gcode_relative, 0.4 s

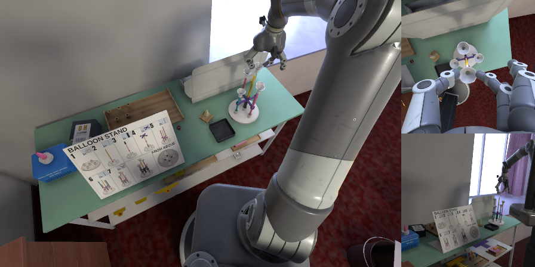R 693 -1 359, 18 1 -98, 27 -96 4, 34, tips 0 -31 176, 30 95 176, 0 27 177, -30 94 176. Camera 5 165 938, 48 6 -87, 12 -99 0

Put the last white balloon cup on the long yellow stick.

G91 G1 X6.1 Y2.7 Z-7.1 A-0.3 B0.5 C0.0 S19.3
